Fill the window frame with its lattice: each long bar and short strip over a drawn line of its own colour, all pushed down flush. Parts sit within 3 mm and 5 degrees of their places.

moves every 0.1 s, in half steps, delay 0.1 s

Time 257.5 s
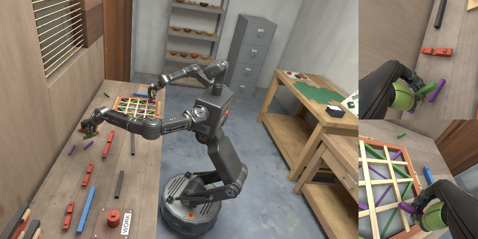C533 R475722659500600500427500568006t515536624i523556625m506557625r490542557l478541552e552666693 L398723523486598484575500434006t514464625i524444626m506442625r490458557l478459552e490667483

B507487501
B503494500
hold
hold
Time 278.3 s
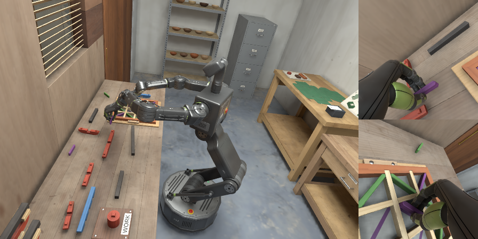C533 R439735645506600507431499572006t515537625i525557625m506558625r490542557l478541552e525680655 L417722567499600500600501503006t515463625i524443626m506443626r490458557l478459552e481660503

R506516504490500508500
R508516503489500509500i499496499m500496498
R507510501492500507500 L503496501
R505502502
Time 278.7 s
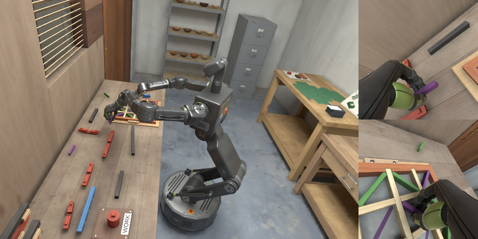C533 R440738645500600501431500572006t515537625i525557626m507558625r490542557l478541552e527683661 L417722567500600500600500503006t515463625i524443626m506443626r490458557l478459552e481660503

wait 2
Rt501504499i499498499m500498499
Rt500501500i500501500m500500501
Rt500498500i500502500m500502500
Rt500496500i500504500m500505500
Rt500494500i500505500m500507500r500500502l500500502
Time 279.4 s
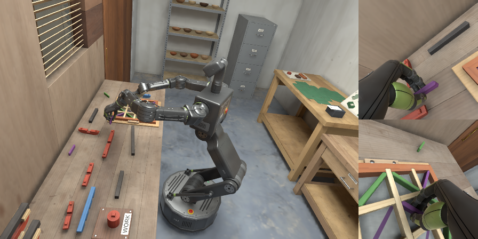C533 R440738645500600501431499572008t515535625i524559626m507559625r490542557l478541552e527683661 L417722567500600500600500503006t515463625i524443626m506443626r490458557l478459552e481660503

R503500503m500507501r500500503
Rt500498499i499501499m500508501r500499504l501498505
Rm499508501r500500504
R502496506m499509502l500500503
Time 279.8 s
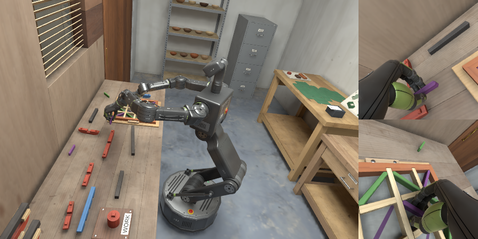C533 R440738644500600500431500572016t515531624i524563625m506561623r490541562l479539557e527683661 L417722567499600500600501503006t515463625i524443626m506443626r490458557l478459552e481660503

R501488508r500500502l500500502
R501478508i500500501m500509503r500500502l500500502
R503470507
R509458505500498500500m500503501r500499501
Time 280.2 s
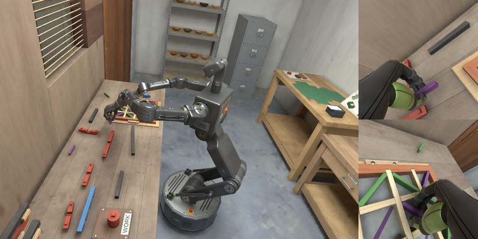C533 R440736645500600501431500572020t515531624i523563625m506569626r490542564l478539559e527681661 L417722567500600500600500503006t515463625i524443626m506443626r490458557l478459552e481660503

R519444505500496500500m500495500r500499501e507466523
R544444508500492500500m500493499 L511498517500492500500
R580454515500486500500m500494499 L523498551497480499500
R605472524499482498500 L535498585496470500500e468480595
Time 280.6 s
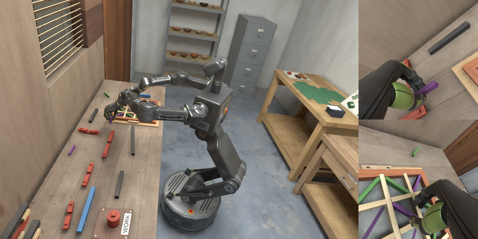C533 R446725646500600501428499569018t515531624i523563626m506565626r490541565l478539559e532675673 L418723570500600500600500508006t515463625i524443626m506443626r490458557l478459552e479659508

R618484530499478498500 L541498606494462500500e467478626
R622492530497476499500e578492596 L545500611493456499500t501490497i500504499m499505497e474486642
R625494525499478498500e585492586 L545502611495456498500e484498647
R614496520499480498500e581496571 L545502611495456498500e496508650
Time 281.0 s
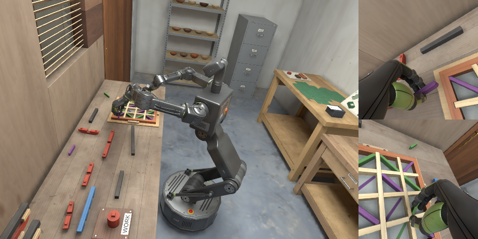C533 R471722653500600501418499557017t515531624i523563626m506563625r490541565l478539559e549673694 L427723592501600496593500536006t515463625i524442626m506443626r490458557l478459552e473655536

R593496516499482498500 L544502609495456498500e510518651
R563496511499488498500 L544504607495458498500e524526648
R528498506 L539510601495462498500e535536639
L533522582497470497500
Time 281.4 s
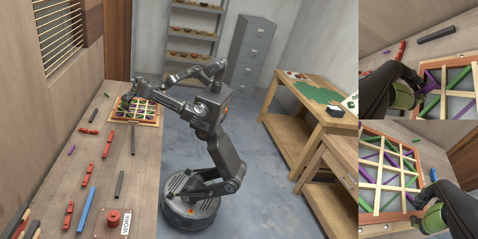C533 R488722656500600500412500547017t515531624i523563626m506563625r490541565l478539559e560672703 L436724616505600493577501564006t515463625i525442626m506443626r490458557l478459552e478660568

L524534553499480498500
R500498496 L513532527500488500500
L506514509
hold
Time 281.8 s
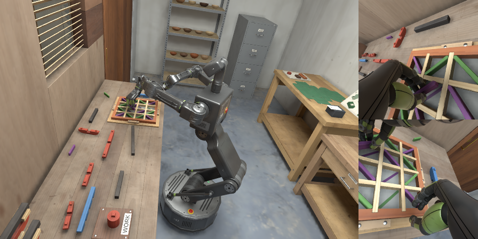C533 R488722656500600500412500547017t515531624i523563626m506563625r490541565l478539559e560672703 L440730627507599492568501574006t515463625i525442626m506443625r490458557l478459552e482667579

hold
hold
hold
hold
R500498496 L498498494500498500500
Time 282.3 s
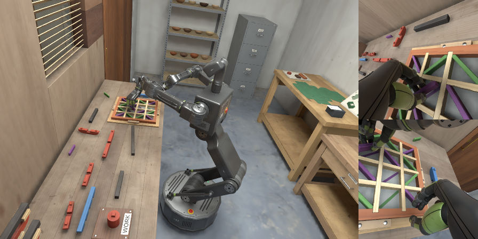C533 R488722656500600500412500547017t515531624i523563626m506563625r490541565l478539559e560672703 L440730627507599492568501573006t515463625i525442626m506443625r490458557l478459552e482667579

hold
Lt500490497i498505498m500505498
hold
hold
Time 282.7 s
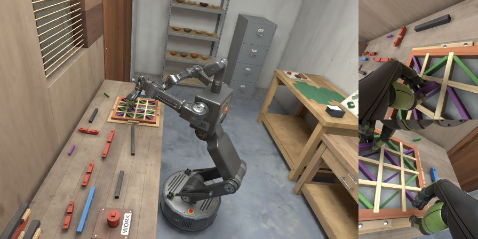C533 R488722656500600500412500547017t515531624i523563626m506563625r490541565l478539559e559672702 L439730626507599492567501574006t515463625i524443626m506443626r490458557l478459552e482667579

L503500497502502499500
L505504496503504497500
L503508497
L499510498
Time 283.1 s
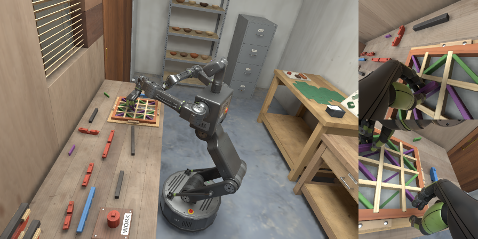C533 R488722655500600500412500547017t515531624i523563626m506563625r490541565l478539559e559672702 L440731626508599493568499573006t515463625i524443626m506443626r490458557l478459552e481668578

L496508502
L495506504
L498506501
L501508497503500501500
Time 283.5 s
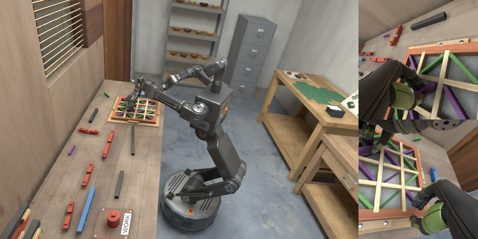C533 R488722656500600500412500547017t515531624i523563626m506563625r490541565l478539559e559672702 L439734627508599493568499573006t514463625i524443626m506443626r490458557l478459552e482669579

L505510496504500505500
L504514494507500508500
L506516493510500509500
L506516493510500509500
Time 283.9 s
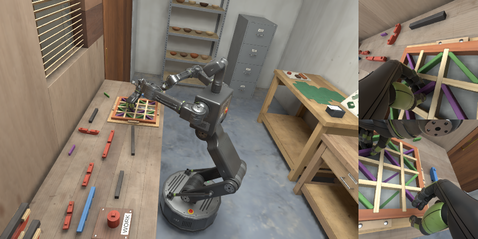C533 R488722656500600500412500547017t515531624i523563626m506563625r490541565l478539559e559672702 L439737626503600499569499573006t515463625i524443626m506443626r490458557l478459552e480670576

L505508496507500506500
hold
L503504497
hold
Lt501492498i500504499m500503499
Lt500497500i500501500m500501500
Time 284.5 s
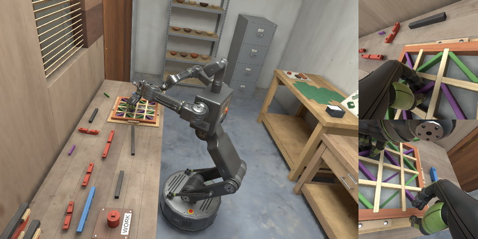C533 R488722656500600500412500547017t515531624i523563626m506563625r490541565l478539559e559672702 L439737626500600501569499573006t515463625i524443626m506443626r490458557l478459552e479669574

Lt500501500i500499500m500499500
Lt500503500i499497500m500497500
Lt500505500i500495500m500494500
L503502497500500500500t500506499i500494500m500492500r500501504l500500502
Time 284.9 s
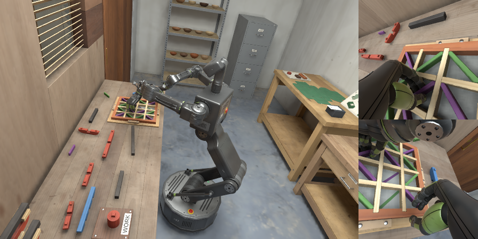C533 R488722656500600500412500547017t515531624i523563626m506563625r490541565l478539559e559672702 L439738626501600501569499573009t515466625i523440626m506442625r490458557l478459552e479669574

Lt500504499i500498499m500491500l500500503
L500502494t500501499m500491501l500501503
L499500492i500501500r500500502l500500503
L499494492m500492502r500500502l501502503
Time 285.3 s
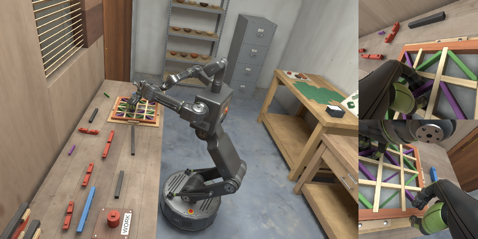C533 R488722656500600500412500548017t515531624i523563626m506563625r490541565l478539559e559672702 L440738627500600501569499572017t514470624i523437625m506439624r490459561l478459555e479669574

L498486490m500492502r500500502l501502503
L498476490m499492502r500500502l501501503e501484502
R501498497 L499466492r500500502
L497452486500502500500m500501501r500500502l500500501
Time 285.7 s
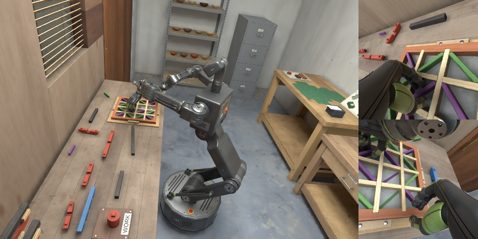C533 R488722655500600500412500547017t515531624i523563626m506563625r490541565l478539559e559673702 L439735626500600501569499573020t514470624i524437626m506431626r490459564l479461559e479666573

L488442470500506500500m501505500
L475450439498510501500m501506499r500501501
L463466409497516503500m500504499e476466415
L454484391498518505500e479472394
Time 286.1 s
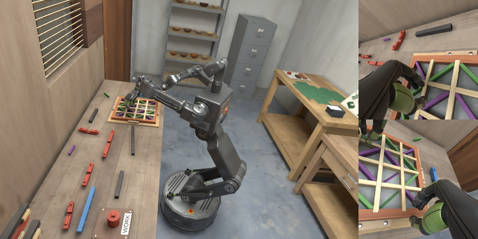C533 R488722656500600500412500547017t515531624i523563626m506563625r490541565l478539559e559673702 L436725617500600500573500569018t514470624i524437626m507436625r490460566l479461560e475659560

L453492383497520503500t501501500i500498500m500499500e483482390
L452496381495520504500e491490387
L453498383496520506500e498496389
L454498387498520505500t500501500e506500392
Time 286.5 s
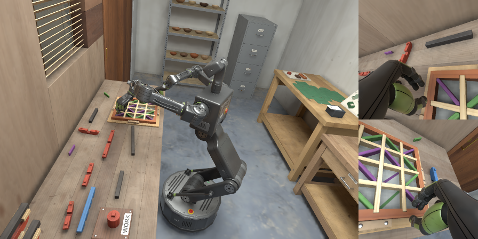C533 R487722655500600500412500547017t515531624i523563626m506563625r490541565l478539559e559673702 L424724589496600497583505555020t515470624i524436626m507436625r490460566l479461560e473656535

L453496385498520505500e515500393
L453498385498520505500
L454496387498520505500e523528398
L453496385496520506500e529534402
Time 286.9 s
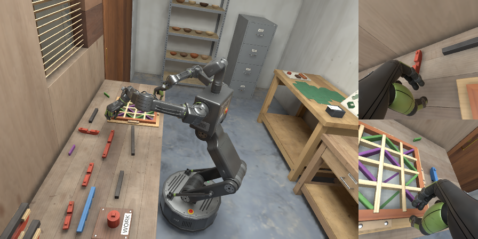C533 R488722655500600500412500547017t515531624i523563626m506563625r490541565l478539559e559673702 L413724564492600497590509542021t515471624i524435626m507436625r490460566l479461560e477658512

L453498383496520506500e535530410
L454498387499520507500e539526420
L453496385499520507500e542524427
R503498501 L454494387499520507500e538528439
